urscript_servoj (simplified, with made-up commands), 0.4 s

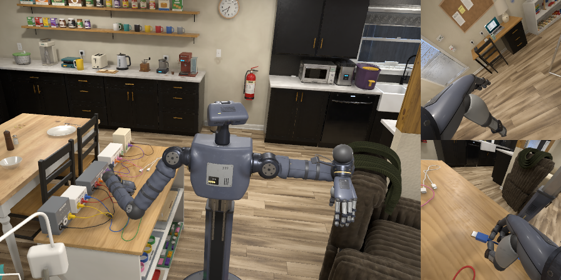R joints 23 30 126 92 -78 -93 112, -164 -567 63, -32 -16 -93, -42 91 -1, 0, tips 17 36 106, 19 53 108, 7 44 68, -10 42 60, -21 40 54. L joints 8 88 34 111 90 -95 20, 410 452 472, 0 0 -100, -100 0 0, 96, tips 15 12 123, 21 -106 124, 4 -106 125, -13 -107 122, -28 -104 102. Torso joints 803. Base. Camera 1430 78 1198, -90 -9 -42, -11 99 4
right: servoj([0.4053, 0.5193, 2.1949, 1.6134, -1.3539, -1.6242, 1.9472])
right: rq_move(255)
right: set_thumb([0.017, 0.036, 0.106])
right: set_index([0.019, 0.053, 0.108])
right: set_middle([0.007, 0.044, 0.068])
right: set_ring([-0.010, 0.042, 0.060])
right: set_little([-0.021, 0.040, 0.054])
left: servoj([0.1400, 1.5388, 0.5948, 1.9416, 1.5770, -1.6637, 0.3540])
left: rq_move(0)
left: set_thumb([0.015, 0.012, 0.123])
left: set_index([0.021, -0.106, 0.124])
left: set_middle([0.004, -0.106, 0.125])
left: set_ring([-0.013, -0.107, 0.122])
left: set_little([-0.028, -0.104, 0.102])
set_torso([0.803])
set_base([0.000, 0.000, 0.0000])

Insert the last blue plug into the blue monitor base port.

right: servoj([0.3574, 0.4505, 2.1328, 1.6542, -1.1749, -1.4395, 1.6529])
right: set_thumb([0.018, 0.039, 0.106])
right: set_index([0.019, 0.051, 0.107])
right: set_middle([0.007, 0.044, 0.067])
left: servoj([0.1403, 1.5382, 0.5953, 1.9416, 1.5769, -1.6645, 0.3538])
set_base([0.000, 0.000, 0.0006])
